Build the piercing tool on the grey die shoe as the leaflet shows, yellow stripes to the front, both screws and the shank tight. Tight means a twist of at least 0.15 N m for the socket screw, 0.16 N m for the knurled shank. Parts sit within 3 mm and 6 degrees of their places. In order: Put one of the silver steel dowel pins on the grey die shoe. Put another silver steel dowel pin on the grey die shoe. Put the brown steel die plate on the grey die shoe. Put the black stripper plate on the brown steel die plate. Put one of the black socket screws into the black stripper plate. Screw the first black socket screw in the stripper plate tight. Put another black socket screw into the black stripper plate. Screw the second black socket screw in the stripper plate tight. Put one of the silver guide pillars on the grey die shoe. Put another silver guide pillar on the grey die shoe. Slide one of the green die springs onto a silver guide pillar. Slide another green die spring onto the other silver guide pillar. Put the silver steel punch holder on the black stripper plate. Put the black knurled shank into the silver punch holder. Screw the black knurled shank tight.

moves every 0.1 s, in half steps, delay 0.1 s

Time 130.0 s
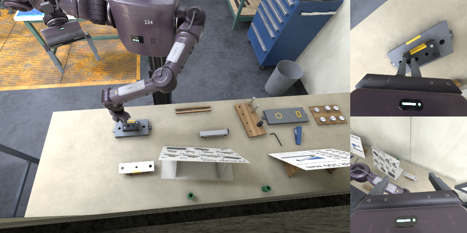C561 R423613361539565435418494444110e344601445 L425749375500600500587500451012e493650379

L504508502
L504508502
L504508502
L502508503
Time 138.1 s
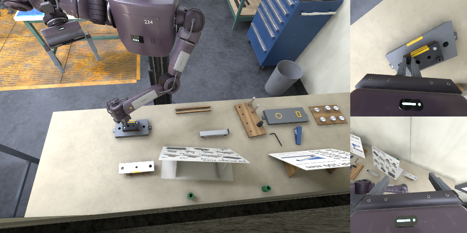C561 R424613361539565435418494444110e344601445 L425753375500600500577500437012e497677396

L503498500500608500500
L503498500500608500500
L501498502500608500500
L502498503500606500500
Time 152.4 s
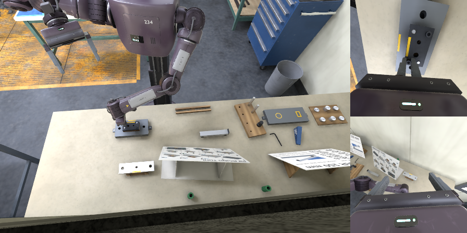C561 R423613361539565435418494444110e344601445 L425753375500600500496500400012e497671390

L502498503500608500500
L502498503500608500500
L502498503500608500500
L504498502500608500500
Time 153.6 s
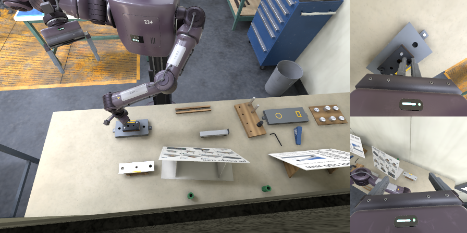C561 R423613361539565435418494444110e344601445 L425753375500600500441500581012e494655381

L504500502499608498500
L504500502499608498500
L504500502500608500500
L504500502500608500500e484480499
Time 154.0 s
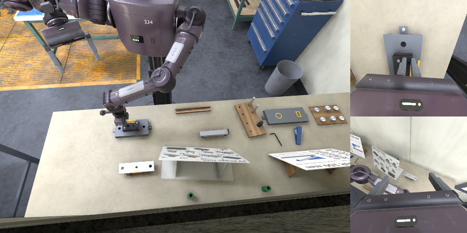C561 R423613361539565435418494444110e344601445 L425753375500600500520500598012e491649380

L504500502500608500500
L504500502500600500510
L504500502500562500507
hold
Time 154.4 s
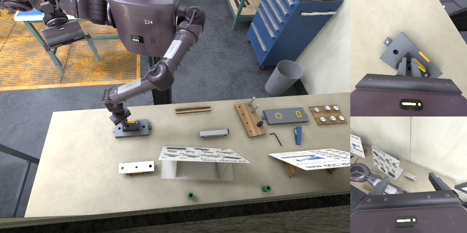C561 R423613361539565435418494444110e344601445 L425753375500600500583500556012e488644379

hold
L503500500500492500500
L503500500499454498500
L503500500497412500500
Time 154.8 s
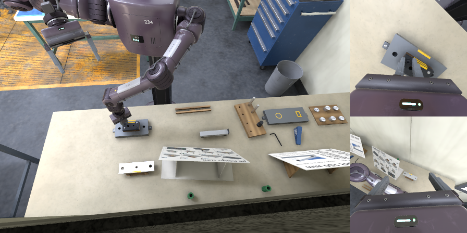C561 R423613361539565435418494444110e344601445 L426753375500600500580500560019e489645380

L503500500498394501500
L503500500501392502500
L501500502500392500500
L500500503500392500500
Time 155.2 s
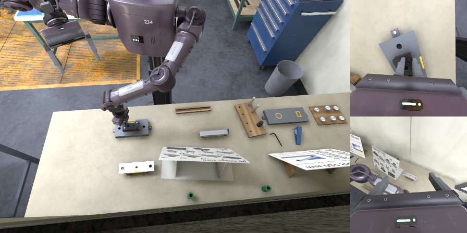C561 R424613361539565435418494444110e344601445 L425753375500600500503500600019e492652380

L502498503500392500500
L502498503498392501500
L503498500497392500500
L504498502500392500500
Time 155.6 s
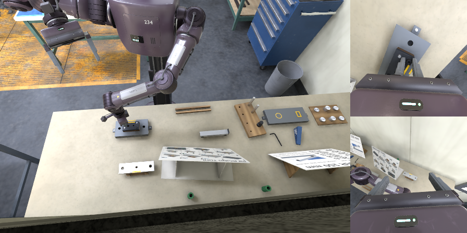C561 R423613361539565435418494444110e344601445 L425753375500600500429500570019e494658382

L502498503500392500500
L502500503500392500500
L501498502500392500500
L503498500500394500500
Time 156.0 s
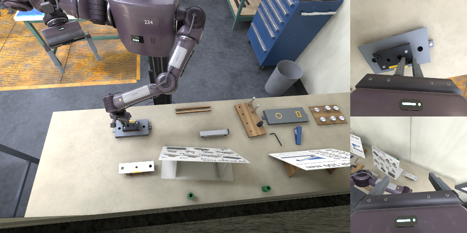C561 R423613361539565435418494444110e344601445 L425753375500600500400500505019e496664385

L502498503498392501500
L502500503500392500500
L501498502500394500500
L503498500499394498500
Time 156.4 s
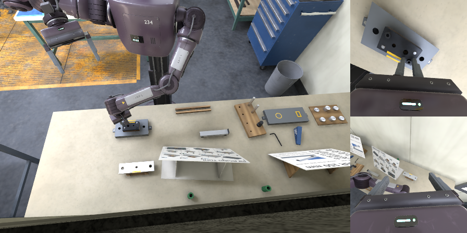C561 R423613361539565435418494444110e344601445 L425753375500600501428500430019e497669388

L502498503500392500500
L502498503500392500500
L504498502500392500500
L502498503498392501500
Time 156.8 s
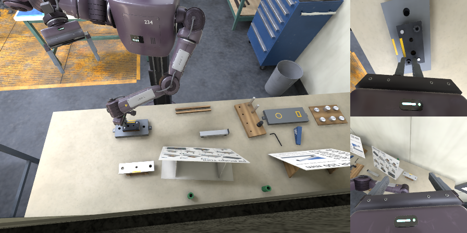C561 R423613361539565435418494444110e344601445 L425753375500600501502501400019e497674392

L502500503500394500500
L501498502500392500500
L501498502500392500500
L504498502500400500500e498512517
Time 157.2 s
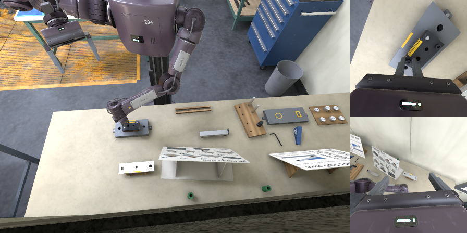C561 R423613361539565435418494444110e344601445 L425753375500600500575500434019e497678398

L504498502500438500500
L501498502
hold
L502498503498500501481
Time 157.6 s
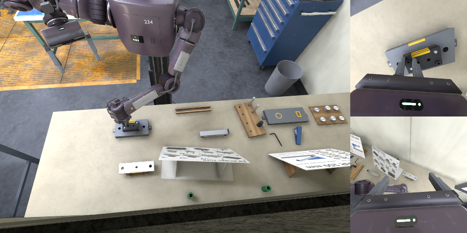C561 R423613361539565435418494444110e344601445 L425753375500600501594500466019e497679399

hold
hold
hold
hold
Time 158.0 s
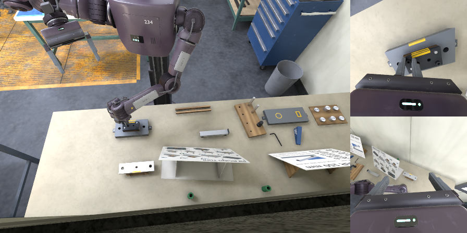C561 R423613361539565435418494444110e344601445 L425753375499600500594501467012e498680399

hold
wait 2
L503498500500544500500
L503498500500586500500
L503500500500600500500
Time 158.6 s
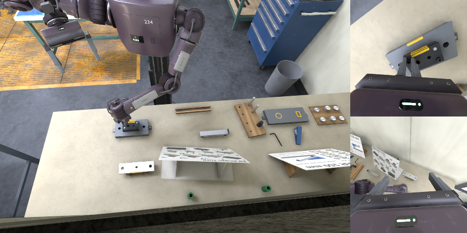C561 R424613361539565435418494444110e344601445 L425753375499600500579501438012e498678397

L503500500500600500500
L503500500500600500500
L503500500499600498500
L501500502500600500500
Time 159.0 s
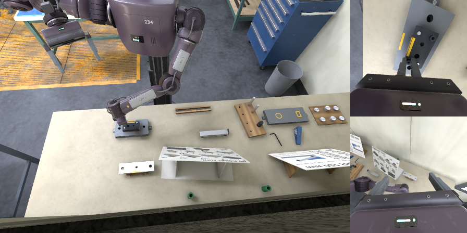C561 R423613361539565435418494444110e344601445 L425753375500600501514501401012e497673392

L501500502500600500500
L502500503498600501500
L502500503498600501500
L502500503500602500500
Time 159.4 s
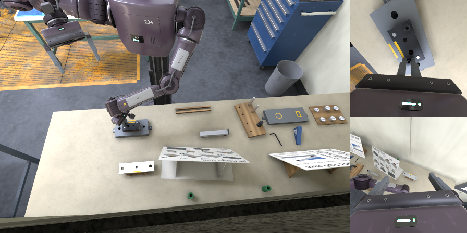C561 R423613361539565435418494444110e344601445 L425753375500600500441500419011e497669388

L502500503500602500500
L502500503500600500500
L502500503500600500500
L502500503500600500500
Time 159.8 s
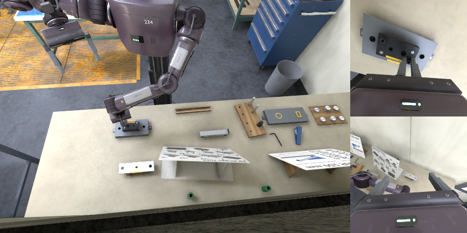C561 R423613361539565435418494444110e344601445 L425753375500600500401500483011e496664385

L502500503500600500500
L502500503500600500500
L504500502500602500500
L504500502500602500500
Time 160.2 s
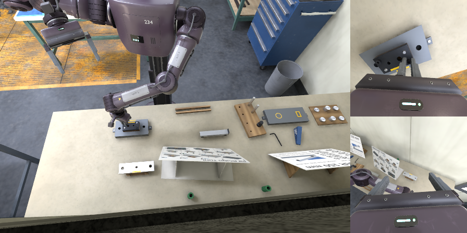C561 R423613361539565435418494444110e344601445 L425753375500600500418500557011e495659382

L505500504499600498500
L504500502499600498500
L504500502500600500500
L504500502500602500500
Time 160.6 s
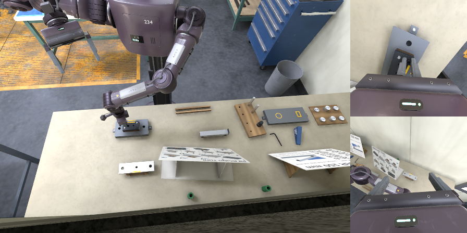C561 R423613361539565435418494444110e344601445 L425753375500600500480500598012e493653381

L504500502499602498500
L504500502500602500500
L504500502500598500500e489484498
L504500502500582500500
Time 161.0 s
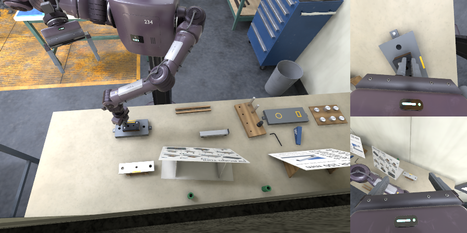C561 R423613361539565435418494444110e344601445 L425753375500600500560500580012e490647379

L502500503500566500500
L502500503500550500500
L502500503500536500500
L502500503500520500500
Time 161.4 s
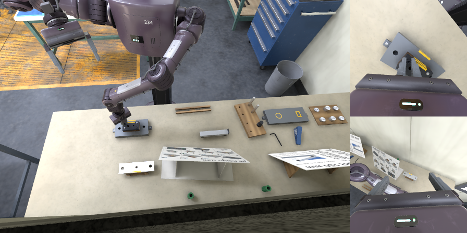C561 R423613361539565435418494444110e344601445 L425753375500600500582500557012e489644379

hold
hold
L504498502
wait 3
L503498500500500500510
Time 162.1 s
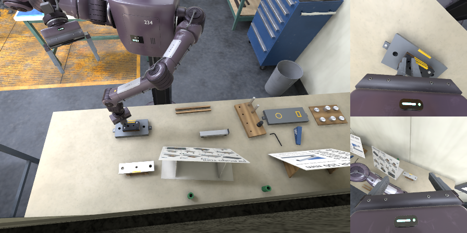C561 R423613361539565435418494444110e344601445 L425753375500600500584500555012e489644379

L503498500500500500507
hold
hold
L501498502
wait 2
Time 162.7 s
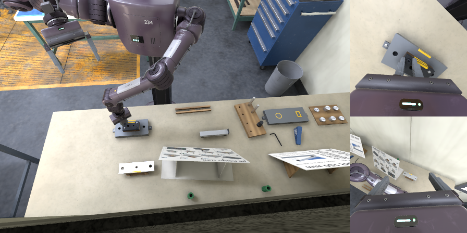C561 R423613361539565435418494444110e344601445 L425753375500600500584500555019e488644379

hold
hold
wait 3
L502494503500490500503
L502488503498478501500
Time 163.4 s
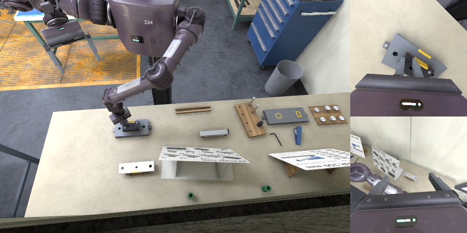C561 R423613361539565435418494444110e344601445 L425753375500600500583500556019e488644379

L502484503498462501500
L504482502500448500500
L510484500500436500500
L518486497500428500500
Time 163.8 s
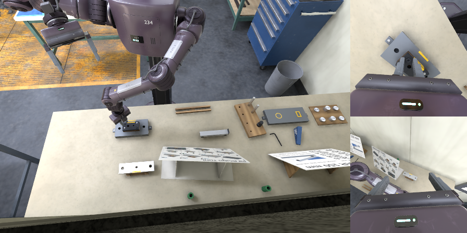C561 R423613361539565435418494444110e344601445 L425750375500600500561500580022e492645378

L522492496500424500500
L525498494500424500500
L525498494500424500500
L525498497500424500500
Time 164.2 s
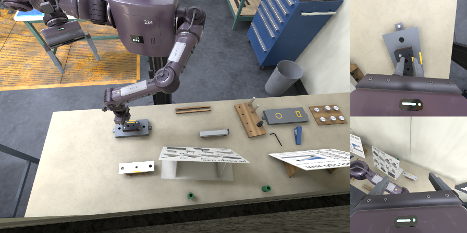C561 R423613361539565435418494444110e344601445 L430749373500600500507500600022e498650376

L526498495500424500500
L526500495500424500500
L525500494499422498500
L524500495499422498500
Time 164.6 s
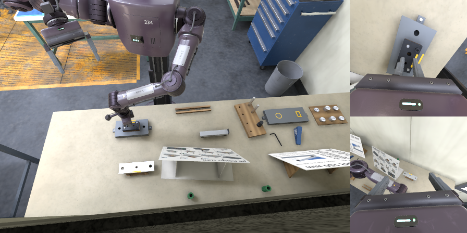C561 R423613361539565435418494444110e344601445 L435749372500600500451500587022e505654376

L524498495500424500500e520508497
L526498495500424500500e521502495
L525498494500424500500e518496494
L525500494500424500500e519498496
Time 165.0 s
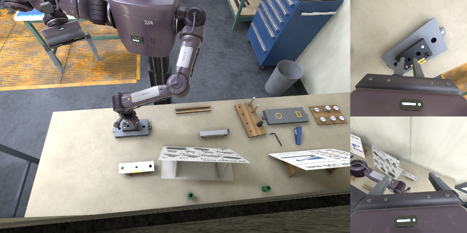C561 R423613361539565435418494444110e344601445 L440749370501600500411500545022e510655375

L524502495500424500500e519506499
L520506497500426500500e513502498
L513508498500436500500e506502501
L507512500500448500500e501510504
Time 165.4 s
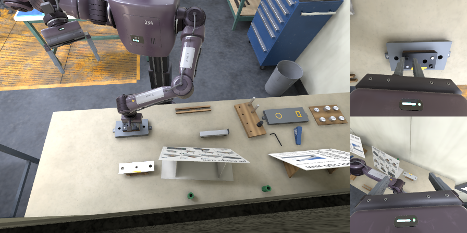C561 R424613361539565435418494444110e344601445 L444750369500600501401500490022e513656375

L504516502500466500500
L501516502500484500500
L501510502
hold
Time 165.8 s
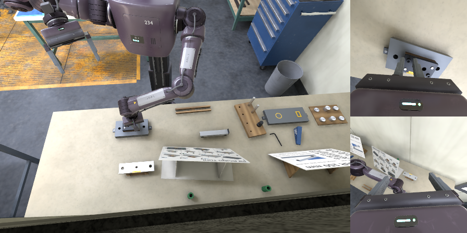C561 R423613361539565435418494444110e344601445 L445753369500600501405501469022e513658376

hold
L504500502500544500478
L504500502500590500500
L502500503500606500500
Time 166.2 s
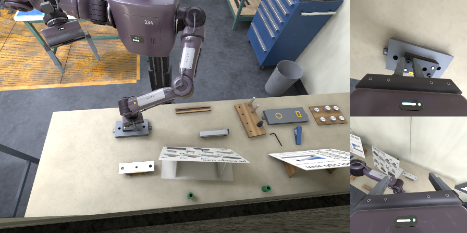C561 R424613361539565435418494444110e344601445 L445753369500600501400500501015e512656375

L502500503500608500500
L501500504500608500500
L501500504500608500500
L502500503501608502500
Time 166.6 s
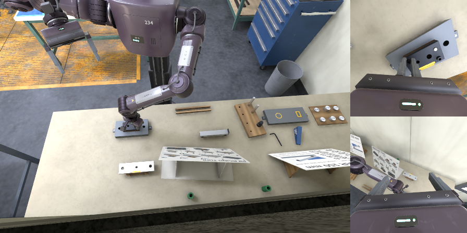C561 R424613361539565435418494444110e344601445 L445753369501600500432501574013e509649373

L502500503501608502500
L502500503500608500500e475464496
L502500503500606500500
L502500503500606500500
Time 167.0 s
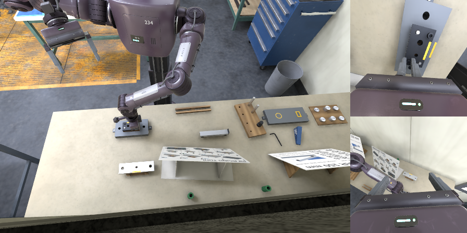C561 R423613361539565435418494444110e344601445 L445753369501600500507500600012e505641371

L502500503500604500500
L502500503500588500500
L504500502500568500500
L503500500500558500500e494496502
